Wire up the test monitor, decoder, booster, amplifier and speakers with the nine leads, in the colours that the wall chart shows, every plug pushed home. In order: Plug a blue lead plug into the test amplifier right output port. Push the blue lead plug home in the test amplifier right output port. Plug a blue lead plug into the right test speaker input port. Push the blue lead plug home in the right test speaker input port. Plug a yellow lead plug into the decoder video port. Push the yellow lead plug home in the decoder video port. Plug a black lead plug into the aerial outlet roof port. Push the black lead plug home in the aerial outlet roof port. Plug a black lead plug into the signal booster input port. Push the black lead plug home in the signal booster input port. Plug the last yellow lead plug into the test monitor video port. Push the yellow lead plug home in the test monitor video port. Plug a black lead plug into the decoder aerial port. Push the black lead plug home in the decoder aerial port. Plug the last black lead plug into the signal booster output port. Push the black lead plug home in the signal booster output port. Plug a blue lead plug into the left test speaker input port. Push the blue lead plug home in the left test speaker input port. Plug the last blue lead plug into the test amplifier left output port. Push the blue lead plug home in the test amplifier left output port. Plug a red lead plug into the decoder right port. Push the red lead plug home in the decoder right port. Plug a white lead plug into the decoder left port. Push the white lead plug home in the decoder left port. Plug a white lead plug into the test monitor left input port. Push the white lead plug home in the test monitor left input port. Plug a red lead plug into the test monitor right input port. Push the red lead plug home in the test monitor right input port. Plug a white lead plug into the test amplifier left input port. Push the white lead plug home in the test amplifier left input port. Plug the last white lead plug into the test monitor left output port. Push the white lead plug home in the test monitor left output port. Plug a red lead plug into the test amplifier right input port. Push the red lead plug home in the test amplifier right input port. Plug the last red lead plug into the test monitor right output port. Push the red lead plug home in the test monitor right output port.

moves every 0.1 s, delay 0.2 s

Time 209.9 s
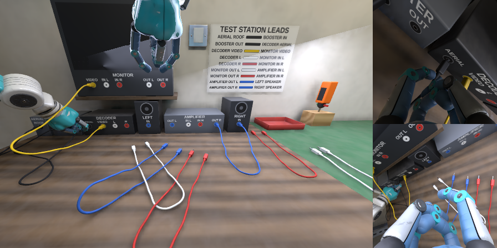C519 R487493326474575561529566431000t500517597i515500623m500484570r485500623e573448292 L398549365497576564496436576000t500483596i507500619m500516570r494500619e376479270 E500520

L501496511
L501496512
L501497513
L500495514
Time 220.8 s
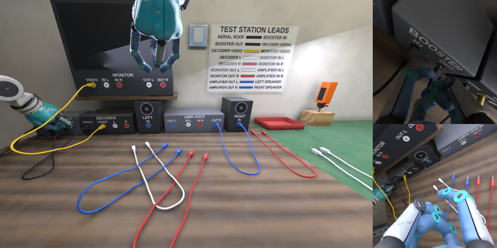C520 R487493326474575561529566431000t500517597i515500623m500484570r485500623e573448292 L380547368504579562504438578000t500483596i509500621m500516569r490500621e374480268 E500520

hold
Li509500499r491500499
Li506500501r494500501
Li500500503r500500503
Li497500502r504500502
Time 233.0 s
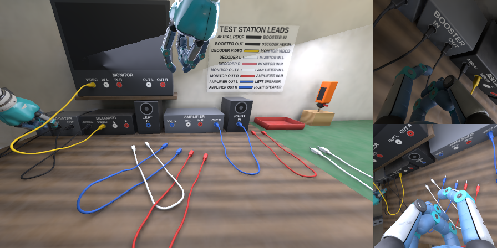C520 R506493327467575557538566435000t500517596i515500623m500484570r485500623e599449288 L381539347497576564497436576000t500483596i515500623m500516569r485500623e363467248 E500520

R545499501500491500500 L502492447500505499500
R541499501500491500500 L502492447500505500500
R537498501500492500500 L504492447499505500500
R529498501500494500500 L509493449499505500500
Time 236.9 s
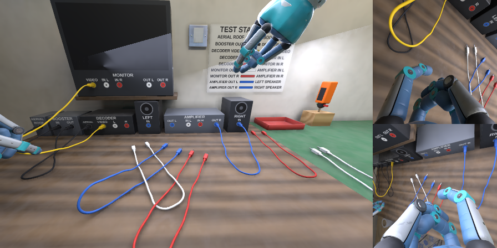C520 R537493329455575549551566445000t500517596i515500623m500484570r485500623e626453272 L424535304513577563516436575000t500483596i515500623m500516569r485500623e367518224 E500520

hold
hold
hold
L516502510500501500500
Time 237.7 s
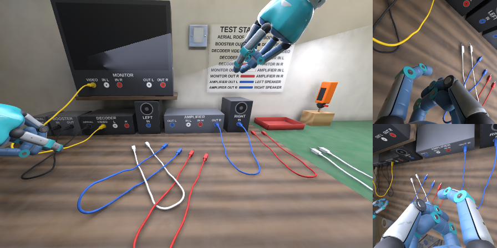C520 R537493329455575549551566445000t500517597i515500623m500483569r485500623e626453272 L435536311514577563518436575000t500483596i515500623m500516569r485500623e373522238 E500520

L544505527500507499500
L544506527500507500500
L543506527500506500500
L543506527501506500500
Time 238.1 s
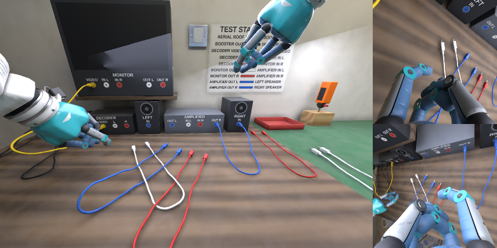C520 R537493329455575549551566445000t500517597i515500623m500484570r485500623e626453272 L454540323521577561524436573000t500483596i515500623m500516569r485500623e387527256 E500520

L542508526501506500500
L538513524500506500500
L533516520500505500500
L525516515501503500500
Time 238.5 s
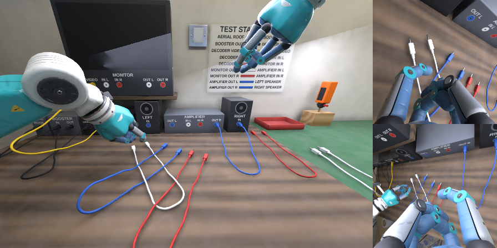C520 R537493329455575549551566445000t500517597i515500623m500483569r485500623e626453272 L472544335526577559531436570000t500483596i515500623m500516569r485500623e401528267 E500520

L518513510501502499500
L509507504
L502501501500500500500
hold
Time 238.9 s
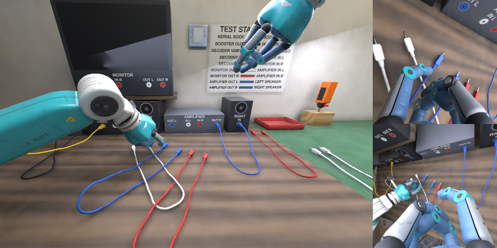C520 R537493329455575549551566445000t500517596i515500623m500484570r485500623e626453272 L480550340528577558533436569000t500483596i515500623m500516569r485500623e408529270 E500520

hold
hold
L500498499e491487507
L501498499e483473515
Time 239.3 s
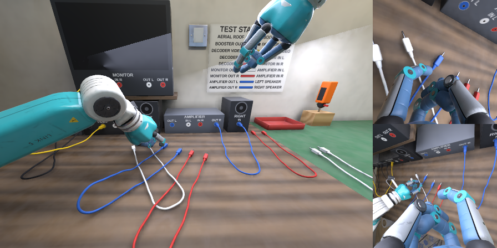C520 R537493329455575549551566445000t500517597i515500623m500484570r485500623e626453272 L480550340528577558533436569000t500483596i515500623m500517569r485500623e408529270 E500520

Le482465518
Le484464517
Le487463517
L500499499e491463516
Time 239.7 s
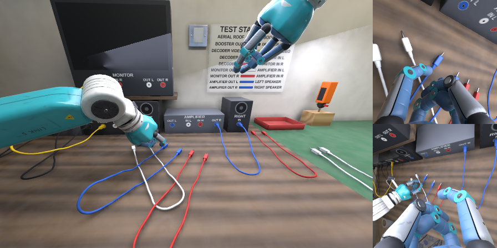C520 R537494329455575549551566445000t500517597i515500623m500483569r485500623e626453272 L480550340527576558533436569000t500483596i515500623m500516569r485500623e401516277 E500520

L500499499500501500500e494462515
Le497462514
Le500463513
L501498499e502463512
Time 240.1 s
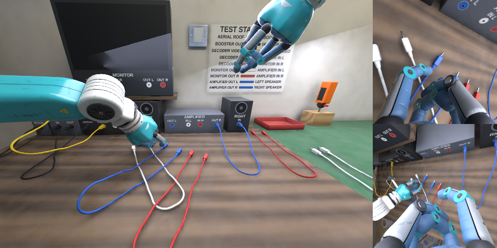C520 R537493329455575549551566445000t500517597i515500623m500484570r485500623e626453272 L480550340528576558533436569000t500483596i515500623m500516569r485500623e398500283 E500520

Le507463512
Le510465511
Le510465509
Le508474506
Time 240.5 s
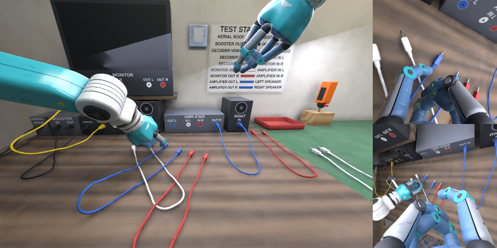C520 R537493329455575549551566445000t500517597i515500623m500483569r485500623e626453272 L480550340528576558533435569000t500483596i515500623m500516569r485500623e401484288 E500520

hold
hold
hold
hold
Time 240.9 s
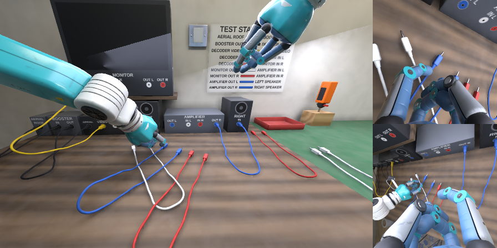C520 R537493329455575549551566445000t500517596i515500623m500484570r485500623e626453272 L480550340528576558533436569000t500483596i515500623m500516569r485500623e403478290 E500520

L505504510
L509509519e515506506
L509511518e516506506
L505509511
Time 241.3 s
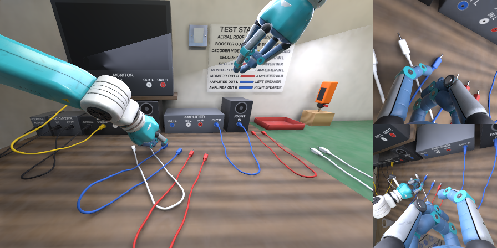C520 R537493329455575549551566445000t500517597i515500623m500484569r485500623e626453272 L482552344528577558533436569000t500483596i515500623m500517569r485500623e406479291 E500520

L502508504
L500507500
Rm500500509
L500500499
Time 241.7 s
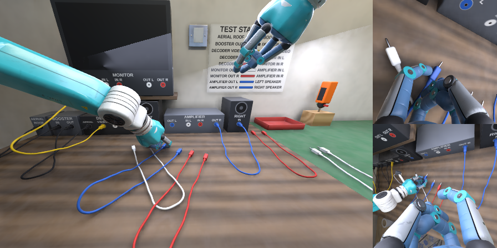C520 R537493329455575549551566445000t500517597i515500623m500483569r485500623e626453272 L483557347528577558533436569000t500483596i515500623m500516569r485500623e409482292 E500520

hold
hold
hold
Rm500499508
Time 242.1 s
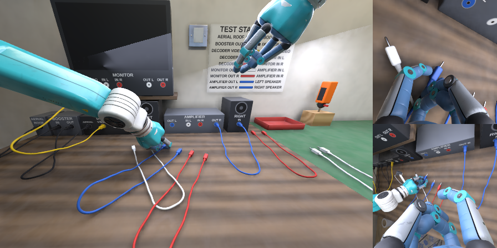C520 R537493329455575549551566445000t500517597i515500623m500484570r485500623e626453272 L483557347528577558533436569000t500483596i515500623m500517569r485500623e409482292 E500520

Li484500493r515500494
Li484500492r516500493
Li484500492r516500492
Li483500489r518500489
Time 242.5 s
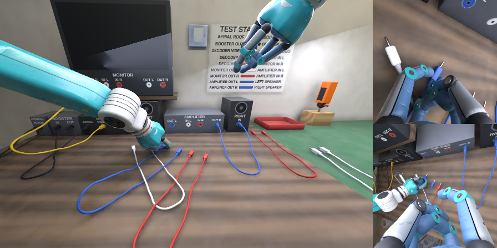C520 R537493329455575549551566445000t500517597i515500623m500484569r485500623e626453272 L483557347528577558533436569000t500483596i510500622m500516569r489500622e409482292 E500520

Lr517500489
hold
hold
hold
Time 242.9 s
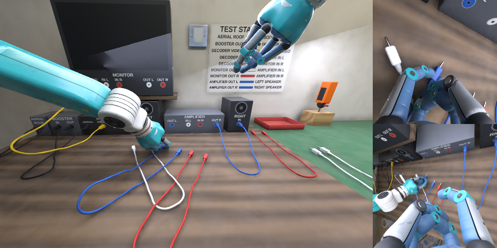C520 R537493329455575549551566445000t500517596i515500623m500484569r485500623e626453272 L483557347528577558533436569000t500483596i510500621m500516569r490500622e409482292 E500520

hold
hold
L499487499500499500500
L497474500500497500500
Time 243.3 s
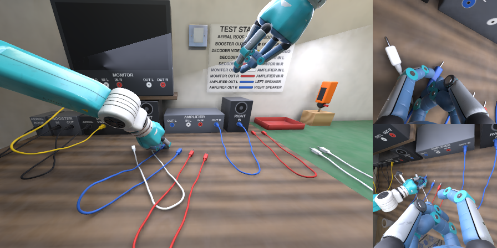C520 R537493329455575549551566445000t500517597i515500623m500484569r485500623e626453272 L483557347528577558533436569000t500483596i510500621m500517569r490500622e409482292 E500520

L494464502500492500500e497477500
L489463504500486500500e499476500
L480472511500483500500
L471484519500483500500
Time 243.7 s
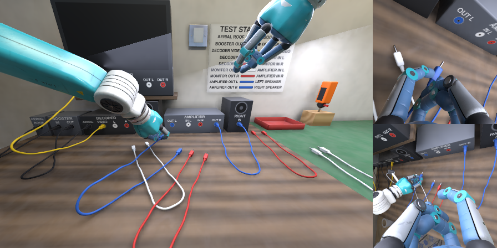C520 R537493329455575549551566445000t500517597i515500623m500484569r485500623e626453272 L480545348521577561524436573000t500483596i510500621m500516569r490500622e408474292 E500520

L467497523500483500500
L468504525500483500500
L476509523500486500500
L485511521500489501500
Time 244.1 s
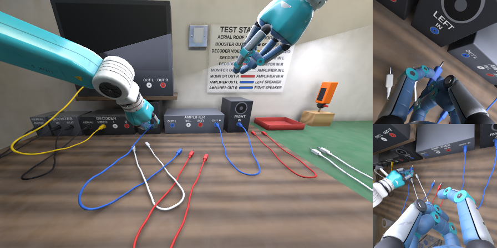C520 R537494329455575549551566445000t500517596i515500623m500484569r485500623e626454272 L467542358505577564505436577000t500483596i510500621m500516569r490500622e406474291 E500520

L493512517
L498509513501498500500
L499504506
L500500501
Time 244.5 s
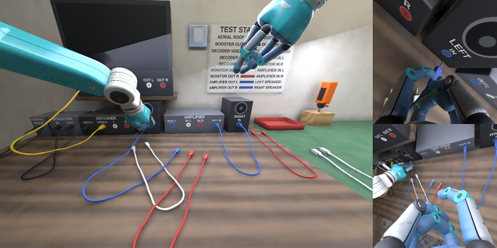C520 R537494329455575549551566445000t500517597i515500623m500484569r485500623e626454272 L463547366498577564498436577000t500483596i510500621m500516569r490500622e410479292 E500520

L500499499
hold
hold
hold
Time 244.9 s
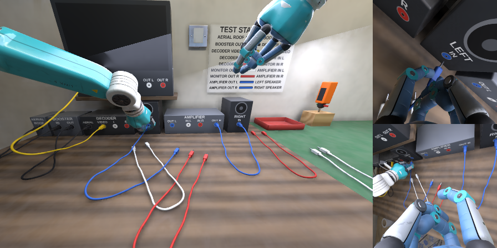C520 R537494329455575549551566445000t500517596i515500623m500484569r485500623e626454272 L463548366498576565497435576000t500483596i510500621m500516569r490500622e410479293 E500520

hold
L500498501
L500498503e503496501
L500498504500501500500
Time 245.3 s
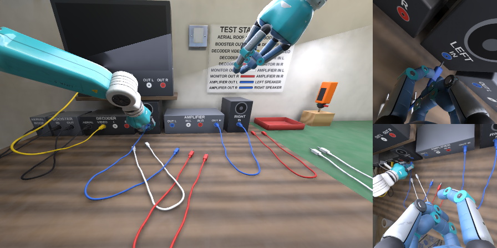C520 R537494329455575549551566445000t500517597i515500623m500484569r485500623e626454272 L462548367498576565497435576000t500483596i510500621m500517569r490500622e410479293 E500520

L500498504
L499498504
L499498505
L500498505
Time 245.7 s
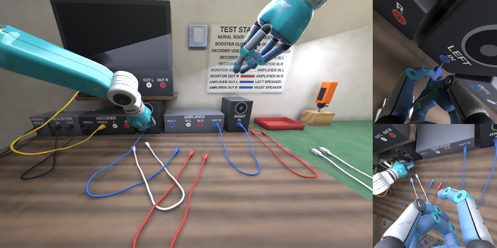C520 R537494329455575549551566445000t500517597i515500623m500483569r485500623e626453272 L462548369499576565498435576000t500483596i510500621m500516569r490500622e411478293 E500520

L500498504
L499498504500500500500
L499498506
L499499507
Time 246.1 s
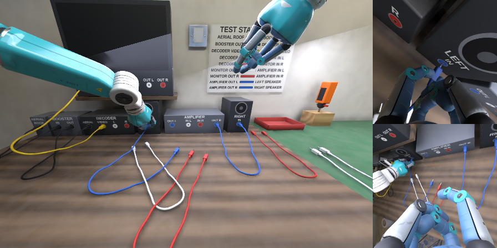C519 R537494329455575549551566445000t500517596i515500623m500484569r485500623e626454272 L462548371499577564498436577000t500483596i510500621m500516569r490500621e412479293 E500520

L499499507
L499498505
L499498504
L500498502
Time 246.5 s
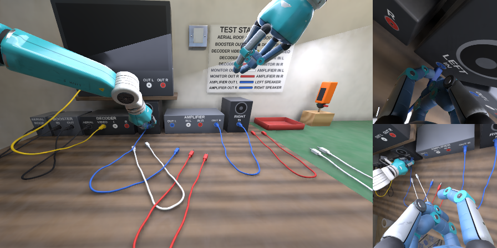C519 R537494329455575549551566445000t500517597i515500623m500484569r485500623e626454272 L462548372499577564498436577000t500483596i509500621m500516569r490500621e413479294 E500520

L500499500
hold
hold
hold
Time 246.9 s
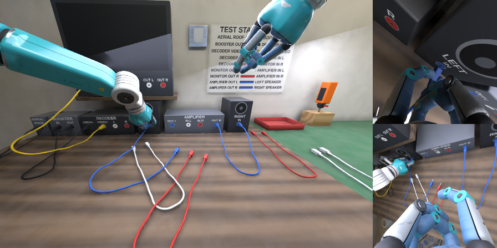C520 R537494329455575549551566445000t500517596i515500623m500484569r485500623e626453272 L462548372499577564498436577000t500483596i510500621m500516569r490500621e413479294 E500520

Li509500500r491500500
hold
Li509500499r491500499
L500498499i506500500r494500500
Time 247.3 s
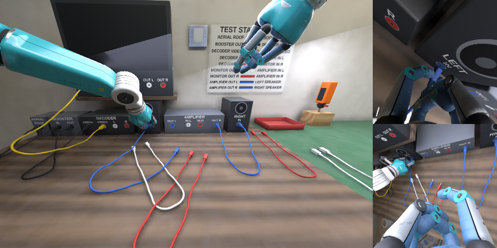C520 R537494329455575549551566445000t500517597i515500623m500484569r485500623e626453272 L462548372499577564498436577000t500483596i514500620m500517569r485500621e413479294 E500520

Li500500502r500500502
Li497500502r503500502
Li496500502r504500502
hold
